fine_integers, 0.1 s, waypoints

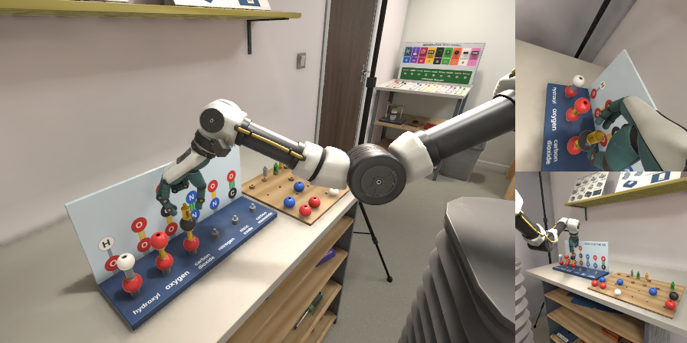R 667 -44 163, 0 0 -100, 84 54 0, 40, tips 14 20 124, 23 75 125, 6 75 125, -10 41 59, -22 39 53. Base. Camera 338 391 520, 29 -84 -46, -95 -32 -2
66714,-4419,16317,-15096,-27518,36,4009,1432,1983,12419,2339,7452,12530,573,7530,12470,-1012,4120,5889,-2157,3941,5284,0,0,0

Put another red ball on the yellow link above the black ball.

66565,-4564,17998,-15117,-27509,43,4824,1478,1442,12398,2332,7780,12503,572,7818,12458,-1018,4111,6180,-2091,3930,5600,6,21,1
